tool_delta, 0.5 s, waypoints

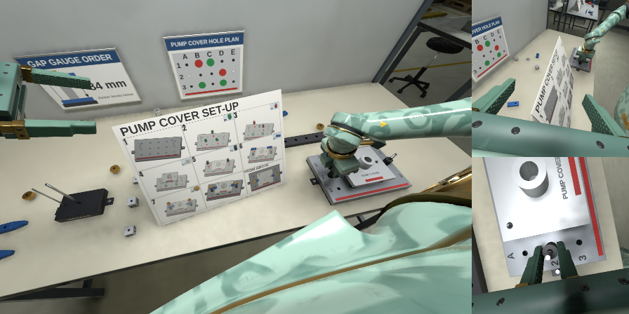R 316 485 306, 32 95 7, 21 0 -98, 22. L -261 192 257, 78 44 44, 45 9 -89, 110. Base. Camera 1391, 0 80 60, 100 0 0

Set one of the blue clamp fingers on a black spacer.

R502500496500500500508 L500500500 B500500500
